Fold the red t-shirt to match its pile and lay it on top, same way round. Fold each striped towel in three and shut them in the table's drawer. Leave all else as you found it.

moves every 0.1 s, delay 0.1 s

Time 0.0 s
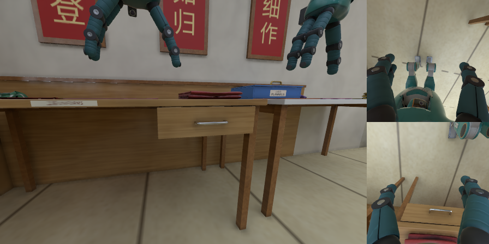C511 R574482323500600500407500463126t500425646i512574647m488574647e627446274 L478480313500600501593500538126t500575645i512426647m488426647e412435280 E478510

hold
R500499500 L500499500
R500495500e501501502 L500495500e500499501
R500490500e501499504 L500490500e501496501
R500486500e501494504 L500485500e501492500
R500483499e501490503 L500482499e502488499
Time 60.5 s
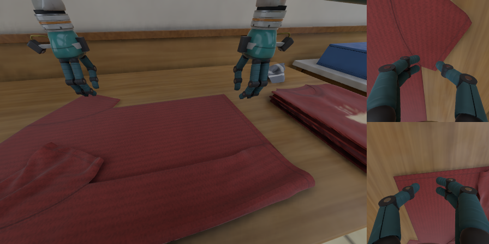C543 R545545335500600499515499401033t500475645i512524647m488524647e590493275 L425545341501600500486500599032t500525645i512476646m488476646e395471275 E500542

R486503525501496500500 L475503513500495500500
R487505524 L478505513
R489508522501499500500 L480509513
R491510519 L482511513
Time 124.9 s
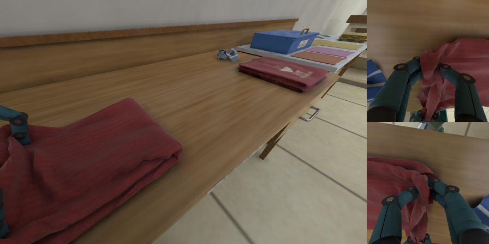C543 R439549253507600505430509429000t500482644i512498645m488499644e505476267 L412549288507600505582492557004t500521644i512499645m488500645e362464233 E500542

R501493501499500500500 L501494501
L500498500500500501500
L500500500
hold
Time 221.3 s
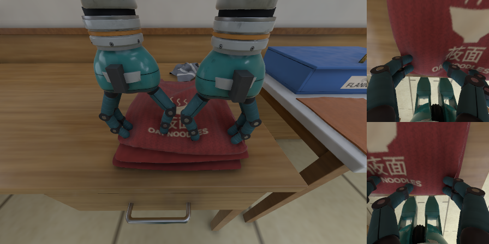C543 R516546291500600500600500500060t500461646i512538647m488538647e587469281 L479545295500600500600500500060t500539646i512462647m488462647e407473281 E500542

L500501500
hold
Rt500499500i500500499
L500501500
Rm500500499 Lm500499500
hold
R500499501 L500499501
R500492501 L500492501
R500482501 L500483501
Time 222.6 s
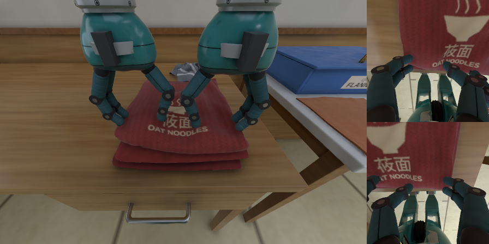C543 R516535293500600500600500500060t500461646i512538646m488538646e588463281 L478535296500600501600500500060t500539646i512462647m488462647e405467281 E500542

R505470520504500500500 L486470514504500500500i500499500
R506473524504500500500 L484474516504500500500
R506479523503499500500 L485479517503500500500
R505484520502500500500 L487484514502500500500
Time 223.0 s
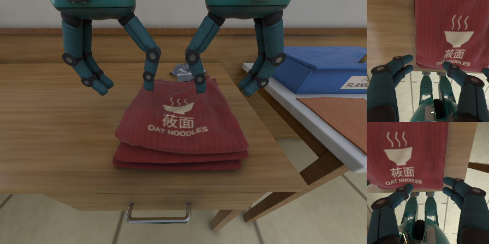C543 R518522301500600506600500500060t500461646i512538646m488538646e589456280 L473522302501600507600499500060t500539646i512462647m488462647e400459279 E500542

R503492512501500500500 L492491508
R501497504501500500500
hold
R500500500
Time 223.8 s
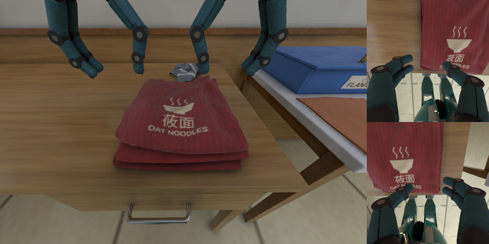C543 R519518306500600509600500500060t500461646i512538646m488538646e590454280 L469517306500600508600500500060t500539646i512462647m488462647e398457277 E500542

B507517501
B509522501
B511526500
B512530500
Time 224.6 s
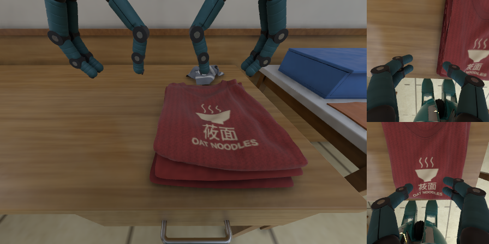C543 R519518306500600508600500500060t500461646i512538646m488538646e592454279 L469517306501600508600499500060t500539646i512462647m488462647e400457276 E500542

B515537501
B515537500
B514535500
B513533501
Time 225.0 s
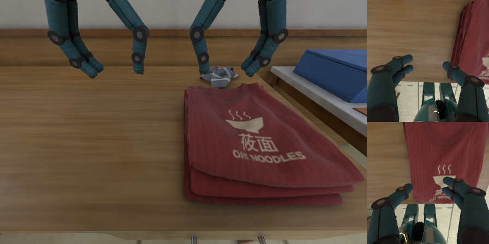C543 R519518306500600508600500500060t500461646i512538646m488538646e592454279 L469518306501600508600499500060t500539646i512462647m488462647e400457276 E500542

B512531501
B511527501
B510523500
L501500500 B508519500
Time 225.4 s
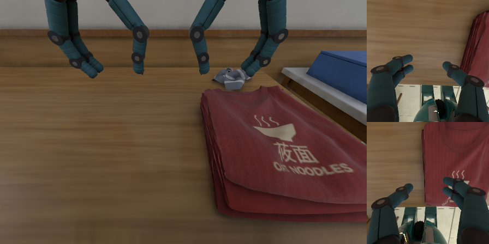C543 R519518306500600508600500500060t500461646i512538646m488538646e591454279 L469518306501600508600499500060t500539646i512462647m488462647e400457277 E500542

B506515500
B503510501
hold
hold
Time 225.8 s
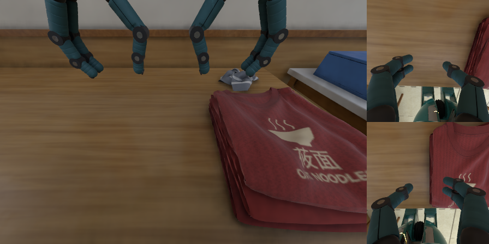C543 R519518306500600508600500500060t500461646i512538646m488538646e590454279 L469518306501600508600499500060t500539646i512462647m488462647e399457277 E500542

hold
hold
hold
hold
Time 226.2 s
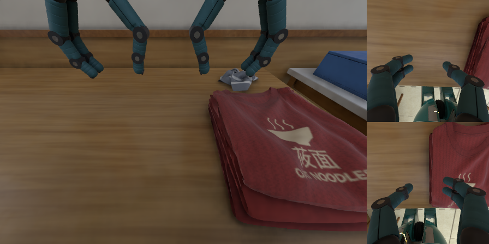C543 R519518306500600508600500500060t500461646i512538646m488538646e590454280 L469518306501600508600499500060t500539646i512462647m488462647e398457277 E500542

hold
hold
R505500506t500507500i500493500m500493500
R509500511501500500500t500512500i500488500m500488500
R513500516502500500500t500512500i500488500
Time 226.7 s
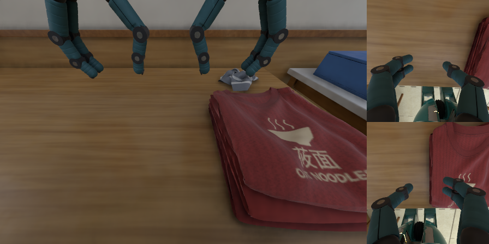C543 R520518307500600508600500500059t500461646i512537646m488537646e590454280 L469518306501600508600499500060t500539646i512462647m488462647e398457277 E500542

R515500518502500500500t500504499i500497500m500497500
R517501521502500500500t500512496i500491498m500491498
R518502523503500500500t500503499i500498500m500498500
R519502526503501500500t500512497i500491498m500491498
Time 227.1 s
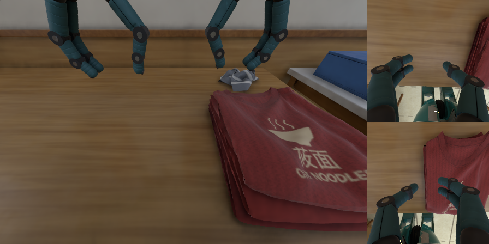C543 R527518314500599511600500500038t500473645i512527646m488527646e594454278 L469518306501600508600499500060t500539646i512462647m488462647e398457277 E500542

R519502528504500501500t500497502i500501501m500501501
R520502530504500501500t500504500i500496500m500496500
R521502531504500500500t500494502i500503501m500503501
R520503533504500500500i500502501m500502501
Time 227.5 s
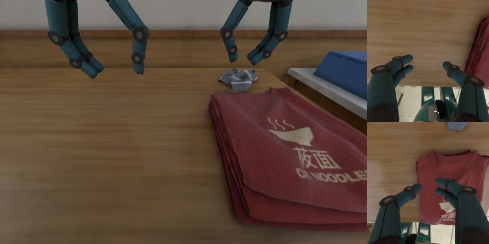C543 R536519326500599516600500500028t500478644i512523646m488523646e597455276 L469518306501600508600499500060t500539646i512462647m488462647e398457277 E500542

R520504534504500500500
R519505535504501500500
R517505535504501500500
R516507536504500500500
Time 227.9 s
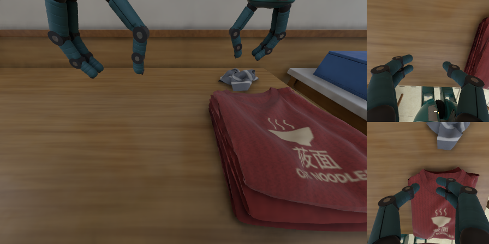C543 R545520341500598521600500499033t500474645i512524647m488525647e597458276 L469518306501600508600499500060t500539646i512462647m488462647e398457277 E500542

R515508537504500500500
R514512538504500500500
R513514538504500500500
R511517534504500500500
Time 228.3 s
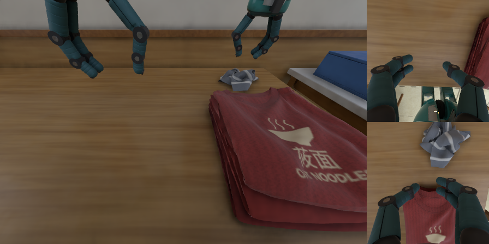C543 R552524356500597526600500499033t500474645i512525647m488525647e592462279 L469518306501600508600499500060t500539646i512462647m488462647e398457277 E500542

R509518528504500500500
R507519521503500500500
R506519515
R504521511
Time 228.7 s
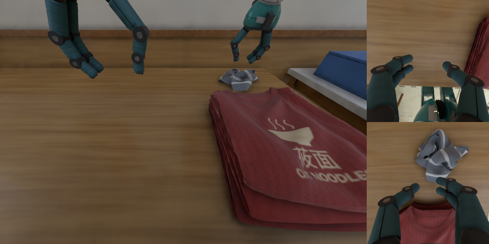C543 R557532368500595530600500499033t500474645i512525647m488525647e584468283 L469518306501600508600500500060t500539646i512462647m488462647e398457277 E500542

R504522508501500500500
R502521505
R502517503
R501511502
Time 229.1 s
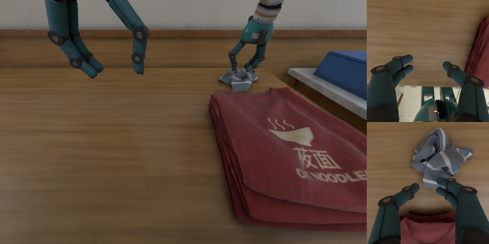C543 R559541372500595530600500499033t500474645i512525647m488525647e579473284 L469518306501600508600499500060t500539646i512462647m488462647e398457277 E500542

hold
hold
hold
hold
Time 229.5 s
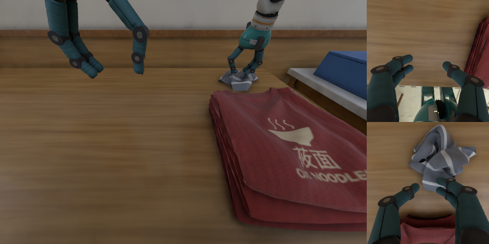C543 R559544372500595531600500499033t500474645i512525647m488525647e577475284 L469518306501600508600499500060t500539646i512462647m488462647e398457277 E500542

hold
R501499500
hold
R500499500
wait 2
R501503499500501499500t500501500i500498500m500498500
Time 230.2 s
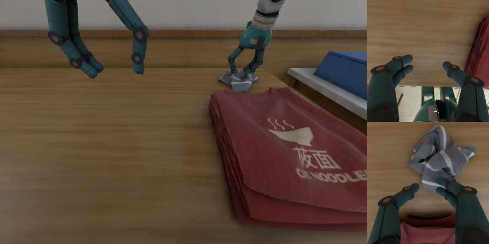C543 R559543372500595531600500499033t500474645i512525647m488525647e578474284 L469518306501600508600499500060t500539646i512462647m488462647e398457277 E500542

R503507498500501498500t500507499i500494499m500494499
R504512496500501497500t500502499i500497499m500498499
R504514496500501496500t500508498i500493498m500493498
R504516496500502495500t500498501i500502501m500502501
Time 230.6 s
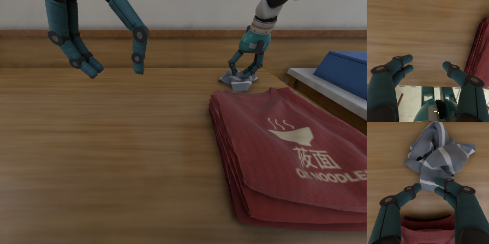C543 R560547371504595531600497498026t500478644i512521646m488521646e578475283 L469518306501600508600499500060t500539646i512462647m488462647e398457277 E500542

R502517497500501496500i500503501
R502517498m500504501
R501515498
R500512499
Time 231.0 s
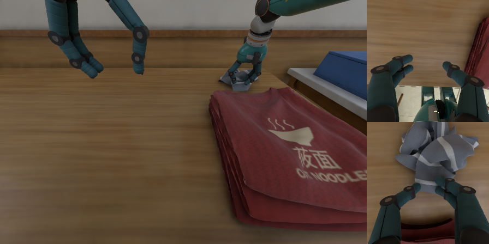C543 R561554370509595531600492497029t500477645i512522647m488523647e577479283 L469518306501600508600499500060t500539646i512462647m488462647e398457277 E500542

R500510499
R500506500
hold
hold
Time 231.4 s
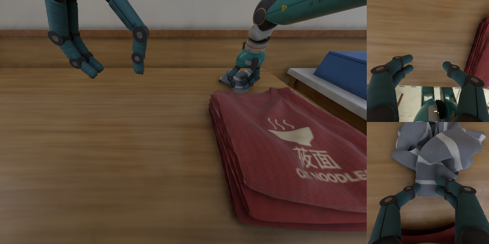C543 R562557370509595530600492497029t500476645i512523647m488523647e576481283 L469518306501600508600499500060t500539646i512462647m488462647e398457277 E500542

hold
R500501500
hold
R500502501
R500502501
R500503501
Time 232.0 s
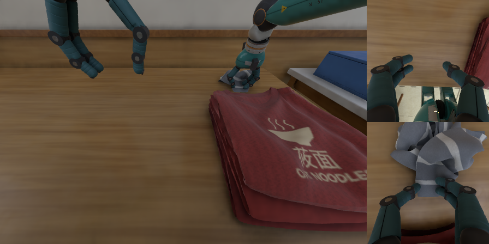C543 R562558370509595531600492497029t500476645i512523647m488523646e575481283 L469518306501600508600499500060t500539646i512462647m488462647e398457277 E500542

hold
R500502501
R500502501
R500503500
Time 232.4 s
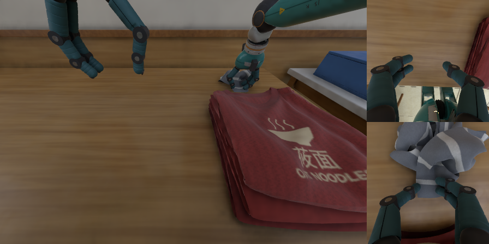C543 R562558370509595531600492497029t500476645i512523647m488523646e574482283 L469518306501600508600499500060t500539646i512462647m488462647e398457277 E500542

Rt500499500
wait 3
Rt500504500i500495500m500496500
hold
Ri500495500
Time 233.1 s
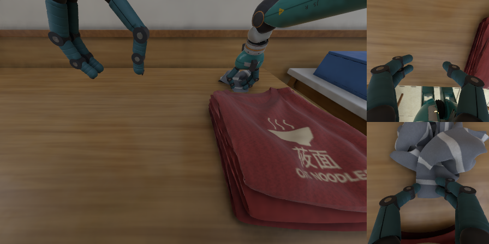C543 R562559371509595531600492497029t500477645i512522647m488523646e574482283 L469518306501600508600499500060t500539646i512462647m488462647e398457277 E500542

R500502500t500504500i500495500m500496500
Rt500504500i500495500
Ri500495500m500496501
Rt500504501i500495500
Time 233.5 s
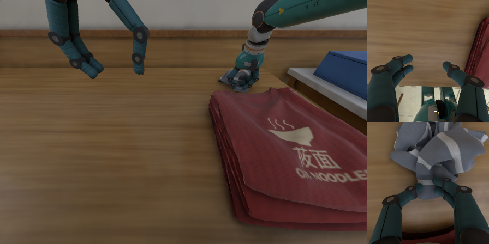C543 R562559371509595531600492497019t500482645i512516647m488520646e573482283 L469518306501600508600499500060t500539646i512462647m488462647e398457277 E500542

R499503500t500504500i500495500m500496500
Rt500504500i500495500m500495500
R499503500t500505500i500495500m500494500
Rt500505500i500495500
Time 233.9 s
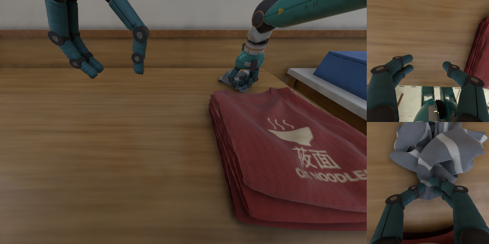C543 R562558371509595531600491497011t500486645i512511647m488518647e573482283 L469518306501600508600499500060t500539646i512462647m488462647e398457277 E500542

Rt500505500i500494500m500495500
Rt500505500i500494500m500494500
Rt500505500i500494500
R499503499t500505500m500495500
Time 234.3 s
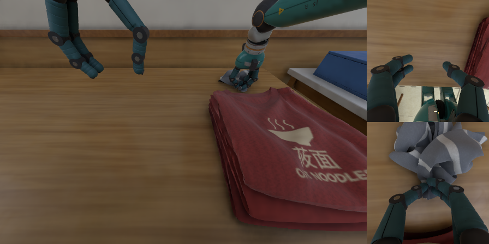C543 R562558371509595531600491497000t500492645i512505647m488514647e573482283 L469518306501600508600499500060t500539646i512462647m488462647e398457277 E500542

Rt500505500m500494500
R499503499t500505500
Rm500494500
Rm500493500
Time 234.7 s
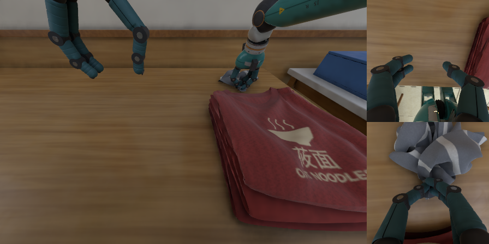C543 R562558371509595531600492497000t500495647i512503648m488511647e574482283 L469518306501600508600499500060t500539646i512462647m488462647e398457277 E500542

Rt500508496i500493497m500494498
Rt500518490i500485492m500486493
R498504499t500527483i500478487m500479489
R498503499t500528481i500476486m500478488
hold
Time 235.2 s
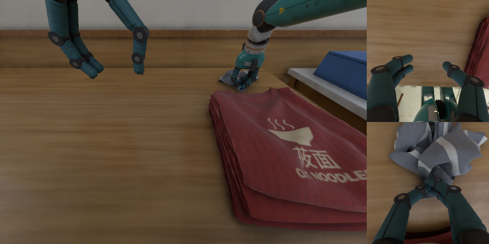C543 R562558371509595531600492497000t500499645i512502647m488508646e574482283 L469518306501600508600499500060t500539646i512462647m488462647e398457277 E500542

Rt500523484
Ri500479488
R500502500
hold
hold
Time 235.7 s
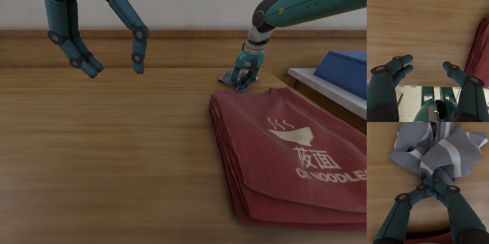C543 R562558371509595531600492497000t500501644i512499646m488506646e574482283 L469517306501600508600499500060t500539646i512462647m488462647e398457277 E500542

hold
R500497500
R500493499
R500487499500501500500t500521486i500482490m500482491
R500484498t500516490i500487493m500487494
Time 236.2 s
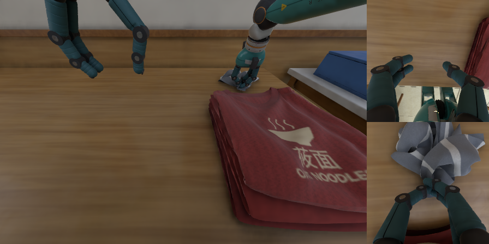C543 R562556370509595531600492496000t500501644i512499646m488506646e575481283 L469517306501600508600499500060t500539646i512462647m488462647e398457277 E500542

R500483498t500510495i500491496m500491497
R501484499t500510494m500491496
R499486499500500500500t500511494i500489494
R500490499t500514492i500486493m500493496
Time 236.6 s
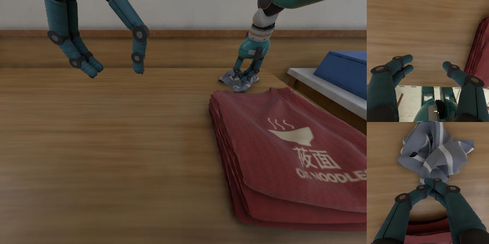C543 R562549370509595531600492496000t500501644i512501647m488502645e578477283 L469517306501600508600499500060t500539646i512462647m488462647e398457277 E500542

R500495499t500516490i500484491m500491495
Rt500493501i500503500m500505502
R500500500
hold
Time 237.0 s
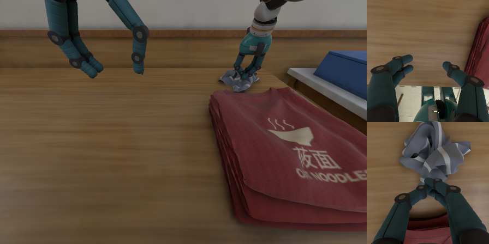C543 R561547370509595531600492496000t500500644i512502647m488503645e580475283 L469518306501600508600499500060t500539646i512462647m488462647e398457277 E500542

Rt500504498i500495497m500498499
Rt500506496i500494496m500497498
Rt500502499i500498498m500501500
Rt500497501i500502500m500504502
Rt500497501m500504502
Rt500496501i500502501m500505502
R499501500500500499500t500488502i500510502m500511502
R499501500499500498500t500477502i500521502m500520502
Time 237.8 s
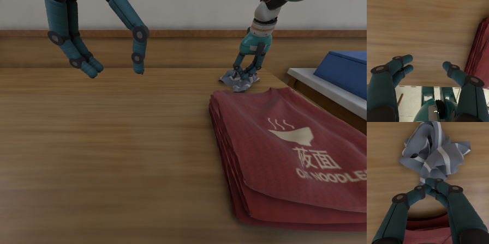C543 R562547370509595531600492496000t500498643i512503646m488504645e580475283 L469518306501600508600499500060t500539646i512462647m488462647e398457277 E500542

R498501501t500476502i500521501m500520502
R497501501499501498500t500480500i500520500m500518500
R498501500499501498500
R498501500498500497500t500494500i500507500m500506500
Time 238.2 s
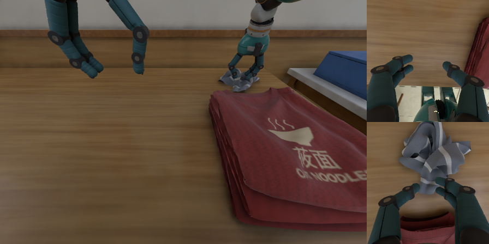C543 R561547370512595529599489495035t500473645i512525647m488526647e577475284 L469518306501600508600499500060t500539646i512462647m488462647e398457277 E500542

R498501501498500497500m500502500
R497501501499501498500t500500501
R497502500499501498500i500499500m500499500
R498502500499500498500t500501500
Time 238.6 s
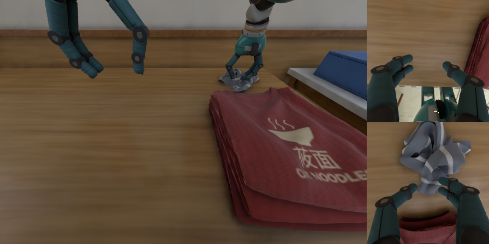C543 R560548370515595527599486494043t500470645i512529647m488529647e572475285 L469518306501600508600499500060t500539646i512462647m488462647e398457277 E500542

R498501501499500498500t500501500i500499499
hold
hold
hold
